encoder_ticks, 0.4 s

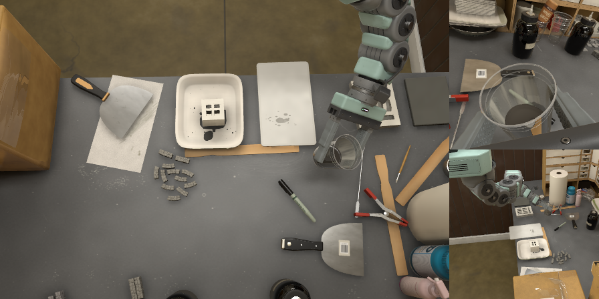R joints -31 28 -28 -10 -58 -29 -70, 540 422 139, 80 -34 -50, -14 -91 40, 69. Torso joints 528. Camera 746 178 981, -27 -1 -96, 1 100 -1
1691,2370,1726,1939,1393,1718,1247,69,528

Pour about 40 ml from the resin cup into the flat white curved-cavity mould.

1603,2369,1733,1939,1399,1717,1099,68,528
